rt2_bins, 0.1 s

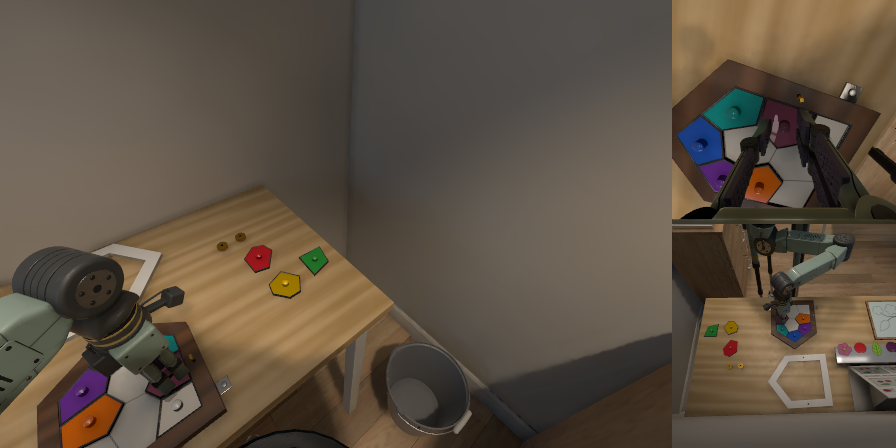R 519 168 34, 1 -1 -100, -81 -59 0, 32. Base. Camera 234 -31 531, 70 -27 -66, -36 -93 0

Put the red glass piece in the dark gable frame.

0 129 127 136 128 126 131 187 128 128 128
